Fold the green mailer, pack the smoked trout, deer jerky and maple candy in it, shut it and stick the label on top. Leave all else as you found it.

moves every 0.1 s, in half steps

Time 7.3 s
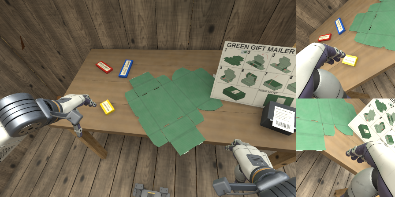C553 R546630281500600500515500599096t515488623i521606624m504606625r487607622l472604602e580634205 L430613320500600500485500401096t515512623i521394624m504394625r487393622l472396602e361606265

R500462500e500462500 L500464500e500462500
R500470500e502466497 L500470500e497466501
R500482500e503476492 L500482500e496476500
R500496500
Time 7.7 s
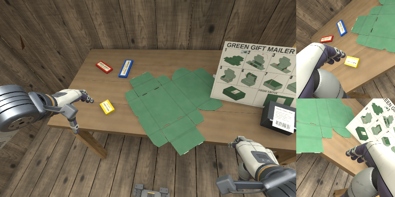C553 R546624281500600500516500599096t515488623i521606624m504606625r487607622l472604602e580627205 L430607320500600500485500401096t515512623i521394624m504394625r487393622l472396602e360599265

hold
hold
hold
hold
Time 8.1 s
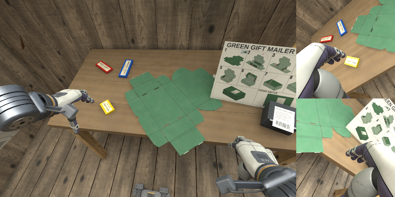C553 R546624281500600500516500599096t515488623i521606624m504606625r487607622l472604602e580627204 L430607320500600500485500401096t515512623i521394624m504394625r487393622l472396602e360599265

hold
Lt511493502i500495498m500498500
Lt543468499i502485493m500490498r499495498l499499499
Lt559437483i504470481m500476494r498486495l496494496
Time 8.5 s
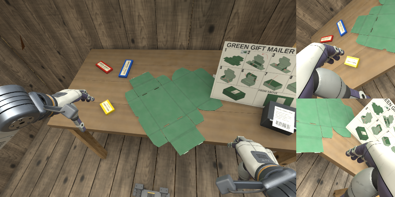C553 R546624281500600500516500599096t515488623i521606624m504606625r487607622l472604602e580627205 L430607320500600500485500401096t533502625i522388622m504390625r487392621l472396602e360599265

Lt543416463i505472479m500462483r497473485l492487490
Lt498416454i504478479m500467480r496471481l491485487
Lt482447469i502490489m500484488l493488488
Lm501492492r498490491
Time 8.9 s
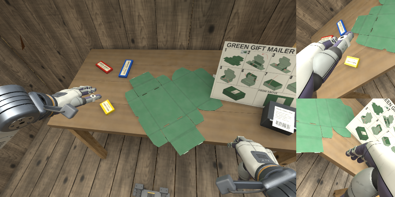C553 R546624281500600500516500599096t515488623i521606624m504606625r487607622l472604602e580627205 L430607320500600500485500401031t564401577i526360601m504350606r483358601l463382591e360599265

Lt489493497r499496495l497496495
Lt493496498m500497497l498497496
Rt504502501i500502499
Rt531521502i501510496m500507499r500502499 Ll499497496
